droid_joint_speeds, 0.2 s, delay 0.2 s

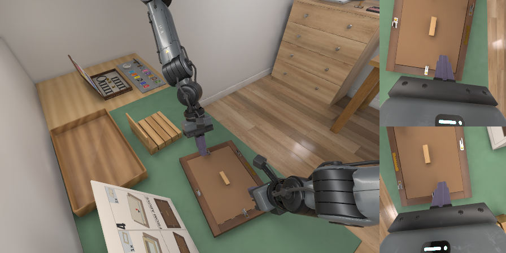R joints 53 34 -109 95 -22 -19 -125, 357 -38 66, 11 48 -87, 97 -22 0, 0. L joints 65 45 -124 95 -24 5 -150, 330 171 66, -11 -49 -87, -97 22 0, 0. Torso joints 666. Base. Camera 626 280 618, -40 -58 -72, -81 59 -2

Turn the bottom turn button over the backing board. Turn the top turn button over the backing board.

[0.06, -0.42, 0.12, -0.59, -0.11, 0.26, 0.03, 1.00, -0.23, -0.26, 0.04, 0.30, 0.08, -0.64, 0.20, 1.00, 0.000, 0.000, 0.000, 0.00]
